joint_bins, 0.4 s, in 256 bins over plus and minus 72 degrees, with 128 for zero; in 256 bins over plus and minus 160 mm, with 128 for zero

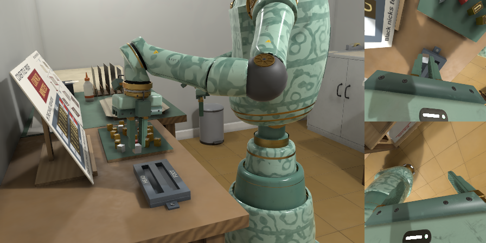R joints -28 53 7 113 74 -89 41, 250 -442 745, 0 1 -100, -1 -100 -1, 110. L joints 24 59 -19 111 99 -119 10, 422 397 899, 10 2 -100, -84 -53 -9, 16. Torso joints 338. Base. Camera 270 1151 1181, 5 -95 -29, -100 -3 -5

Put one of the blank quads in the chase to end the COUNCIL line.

128 128 128 128 128 128 128 255 67 145 179 127 120 162 79 0 128 128 128 128
